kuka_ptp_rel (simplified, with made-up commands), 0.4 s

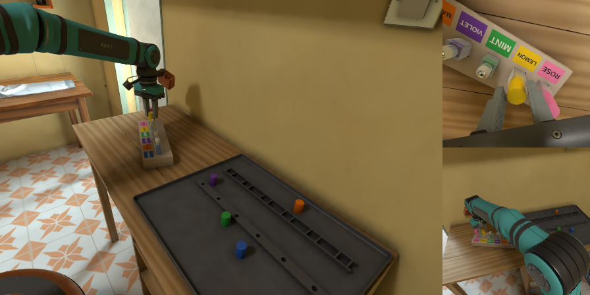R joints -20 12 94 0 73 2, 728 245 871, 0 -1 -100, -32 95 -1, 30. Camera 289 -605 1278, 60 61 -51, 73 -68 5

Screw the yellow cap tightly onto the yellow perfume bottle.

PTP_REL {A1 0.04, A2 -0.04, A3 0.01, A4 0.05, A5 -0.03, A6 -24.80}
GRIP(20.0)
